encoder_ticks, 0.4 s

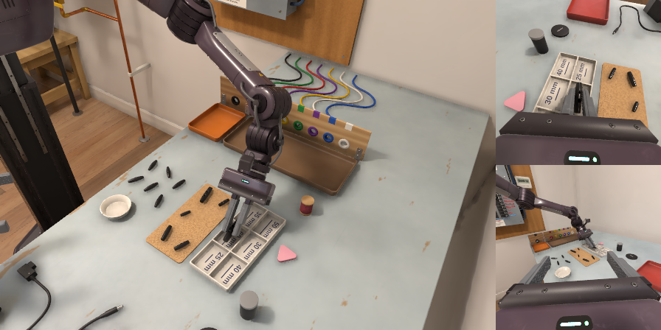R joints -1 78 -48 115 9 38 -134, 395 -146 965, 39 92 -8, 92 -39 1, 110. L joints 54 31 -62 41 -58 20 -164, 628 180 815, 23 -68 -70, -95 -32 0, 13. Torso joints 771. Camera 985 -156 1455, -50 53 -68, 71 71 3
2037,2937,1503,3354,2146,2479,519,110,2665,2402,1339,2517,1391,2273,187,13,771

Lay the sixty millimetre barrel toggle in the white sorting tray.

2037,2940,1504,3356,2147,2478,521,110,2680,2402,1260,2514,1450,2321,225,28,769
